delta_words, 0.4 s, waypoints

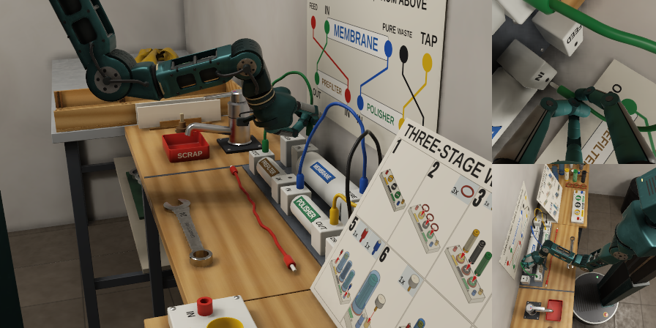R 127 410 1373, 69 44 58, 33 -90 28, 9, tips 0 18 129, 9 5 151, -9 5 150. Base. Camera 538, -1 34 94, 100 3 0

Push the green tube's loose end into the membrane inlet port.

R down 4 tipaway 0 open 3t500500500i480488486m520488486 B500500500
